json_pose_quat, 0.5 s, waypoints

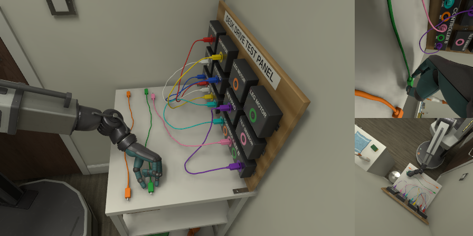R 648 110 15, 19 -74 -64, 96 27 -2, 10, tips 15 27 122, 15 67 123, 6 36 87, -8 31 78, -18 32 70. Base. Camera 758 -191 644, -7 69 -72, 99 13 2
{"arm": {"position": [0.648, 0.110, 0.015], "rotation": [0.330, 0.546, 0.724, -0.264], "gripper": 0.010, "thumb": [0.015, 0.027, 0.122], "index": [0.015, 0.067, 0.123], "middle": [0.006, 0.036, 0.087], "ring": [-0.008, 0.031, 0.078], "little": [-0.018, 0.032, 0.070]}, "base": [0.000, 0.000, 0.000]}

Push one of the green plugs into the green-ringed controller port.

{"arm": {"position": [0.648, 0.109, 0.015], "rotation": [0.328, 0.551, 0.720, -0.266], "gripper": 0.001, "thumb": [0.016, 0.033, 0.122], "index": [0.016, 0.059, 0.122], "ring": [-0.008, 0.031, 0.077], "little": [-0.018, 0.032, 0.071]}}
